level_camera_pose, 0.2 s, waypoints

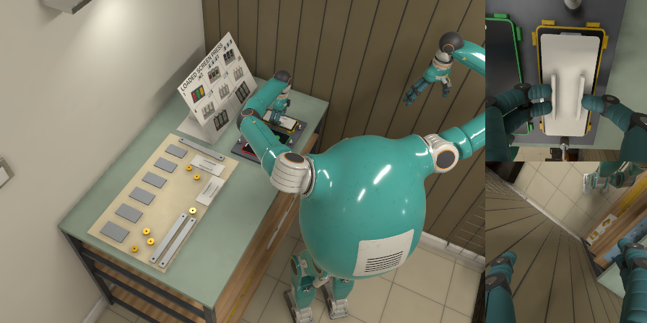R 666 1109 1167, 0 100 0, -97 0 -23, 126, tips 0 -75 146, 12 74 147, -12 74 147. L 167 1430 1357, 2 100 -1, 47 0 88, 33, tips 0 26 129, 12 -24 130, -12 -23 131. Base. Camera 2262, 0 79 62, 100 0 0
R666777542500600500403500477126t500500500i500500500m500500500 L542857589502600499547500588033t500500500i500500500m500500500 B500500500

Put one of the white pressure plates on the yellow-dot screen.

R667777542 L542858589502600499547500588033t500501500i500499500m500499500
